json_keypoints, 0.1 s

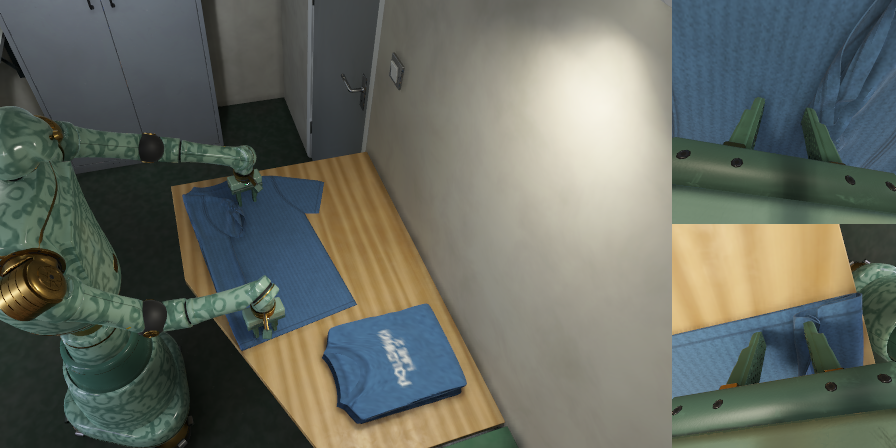R 510 -240 27, -1 0 -100, -99 -12 1, 44. L 573 282 26, -1 0 -100, -99 -13 1, 44. Base. Camera 410 -952 1381, 25 59 -77, 94 -33 5
{"right": {"points": [511.5, -240.7, 147.1, 542.0, -236.5, 26.8, 478.1, -243.9, 27.5]}, "left": {"points": [574.4, 282.6, 145.6, 541.9, 278.2, 25.9, 605.0, 286.5, 25.3]}, "base": [0.0, 0.0, 0.000]}

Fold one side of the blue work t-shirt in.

{"right": {"points": [516.5, -240.4, 146.8, 547.4, -236.1, 26.5, 483.5, -243.5, 27.1]}, "left": {"points": [579.0, 282.3, 146.1, 547.0, 278.2, 26.2, 610.0, 286.5, 26.0]}, "base": [0.1, 0.0, 0.000]}
